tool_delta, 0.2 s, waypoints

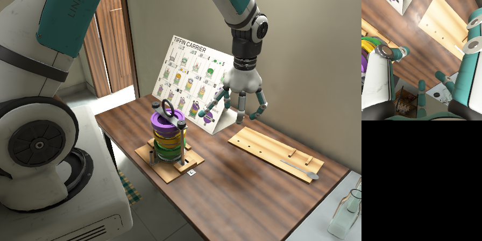R 161 431 649, -1 100 0, 46 0 -89, 74, tips 0 -54 146, 113 -36 129, 24 33 143, -24 33 143, -109 -35 133. Base. Camera 1384, -2 57 82, 100 3 0

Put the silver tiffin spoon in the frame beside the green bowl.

R530531514500501531483t500511499i500500500m494492490r506492490l496499496
